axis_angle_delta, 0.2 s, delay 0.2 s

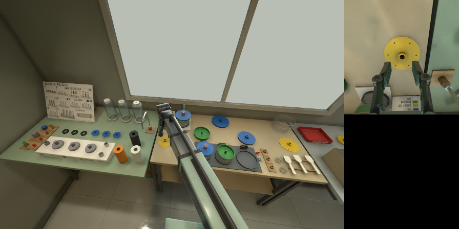R 618 304 70, 1 0 -100, 0 100 0, 44. Base. Camera 38 180 801, 73 9 -67, 13 -99 0

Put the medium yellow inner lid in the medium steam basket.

position: 0.0 0.2 -4.5; rotation: 0.14 0.99 -0.03 0.1
base: 0.0 0.0 0.0
